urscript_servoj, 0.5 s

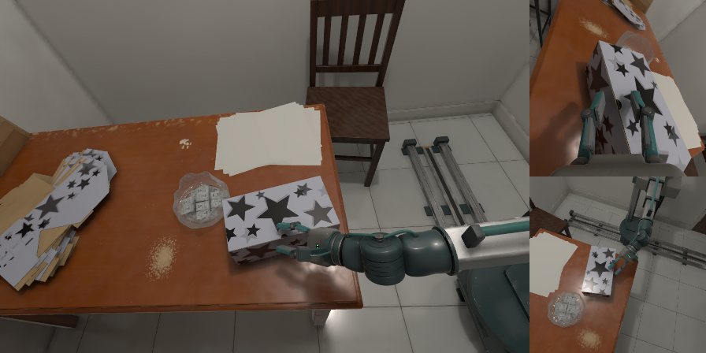R joints -1 82 118 118 -52 -33 -159, 918 -80 114, 79 -42 -45, -10 -82 57, 42. Torso joints 571. Camera 891 168 714, 9 -58 -81, -99 2 -13
servoj([-0.0218, 1.4283, 0.118, 0.118, -0.9061, -0.5825, -2.7664])
rq_move(143)
set_torso([0.571])

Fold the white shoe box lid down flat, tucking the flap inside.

servoj([-0.0272, 1.5186, 0.085, 0.085, -0.8989, -0.5792, -2.7724])
rq_move(0)
